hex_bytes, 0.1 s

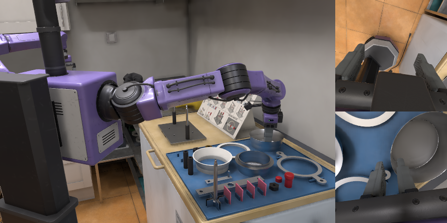R 393 483 1048, 4 98 17, 26 -18 95, 24. L -533 275 1372, 0 100 0, 93 0 37, 94. Base. Camera 567, -1 32 95, 100 5 0

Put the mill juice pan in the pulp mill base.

7FC7FF86B800800800BF0800800800800800800000800800800
